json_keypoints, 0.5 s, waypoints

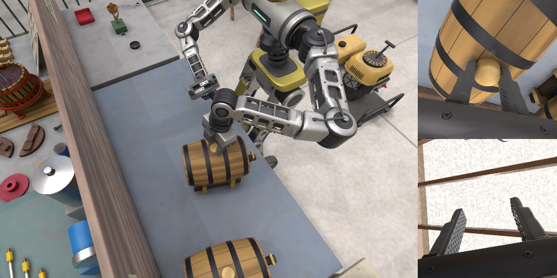R 424 142 1140, 37 45 81, -93 13 35, 60. L 451 313 1017, 14 3 -99, -13 99 1, 31. Base. Camera 625 641 1708, -21 -46 -86, -89 45 -1
{"right": {"points": [379.8, 87.6, 1042.7, 460.9, 136.7, 1126.4, 386.9, 147.4, 1153.9]}, "left": {"points": [434.2, 310.3, 1135.4, 447.3, 338.9, 1016.8, 454.0, 288.1, 1016.3]}, "base": [0.0, 0.0, 0.000]}

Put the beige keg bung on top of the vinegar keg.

{"right": {"points": [380.7, 87.6, 1042.9, 461.7, 136.9, 1126.5, 387.8, 147.7, 1154.0]}, "left": {"points": [435.1, 311.1, 1113.9, 445.8, 324.2, 994.7, 448.3, 304.3, 994.4]}, "base": [-0.1, 0.1, 0.000]}
